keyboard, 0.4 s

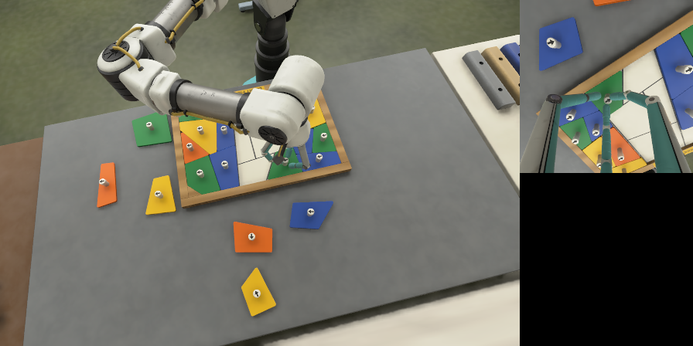R 46 652 305, 0 100 1, -64 -1 77, 19, tips 0 -19 198, 12 7 197, -13 8 197. Base. Camera 700, -3 92 38, 100 4 0

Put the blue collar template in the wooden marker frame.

> d22 r10 s50 z10 thumb 0 -3 2 index 7 4 3 middle -7 3 3
